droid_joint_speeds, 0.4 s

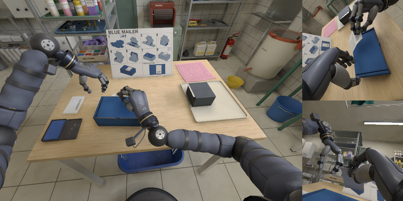R joints 39 26 -76 117 -63 -49 113, 497 87 171, 70 66 -28, 41 -5 91, 0, tips 15 41 123, 24 51 125, 7 52 125, -10 43 56, -22 42 51. L joints 60 38 -35 90 85 -97 -37, 550 205 159, -1 8 -100, -22 97 8, 41, tips 15 -19 124, 21 -75 125, 4 -75 125, -12 -75 121, -28 -77 109. Torso joints 673. Base. Camera 129 -6 533, 67 -5 -74, -8 -100 0

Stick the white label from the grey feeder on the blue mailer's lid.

[0.01, -0.02, -0.01, -0.02, -0.02, 0.03, 0.02, 1.00, 0.000, 0.000, 0.000, 0.000, 0.000, 0.000, 0.000, 0.000, 0.000, 0.000, 0.000, 0.000, 0.000, 0.000, 0.000, 0.00, 0.00, 0.00, 0.00, 0.00, 0.00, 0.00, 0.57, 0.000, 0.000, 0.000, 0.000, 0.000, 0.000, 0.000, 0.000, 0.000, 0.000, 0.000, 0.000, 0.000, 0.000, 0.000, 0.001, 0.000, 0.000, 0.000]
